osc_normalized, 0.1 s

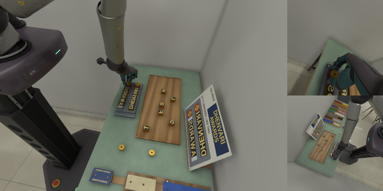R 326 295 51, -1 -1 -100, 15 99 -1, 25, tips 15 26 124, 24 66 125, 6 67 125, -10 40 66, -21 39 60. Base. Camera 546 -294 610, -14 67 -73, 98 22 1

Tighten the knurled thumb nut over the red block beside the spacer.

[0.002, -0.003, -0.001, -0.005, -0.011, 0.047, 0.60, 0.001, 0.010, 0.000, 0.000, -0.022, 0.001, 0.000, -0.021, 0.001, 0.000, 0.000, 0.000, 0.000, 0.000, 0.000, 0.000, 0.000, 0.000]
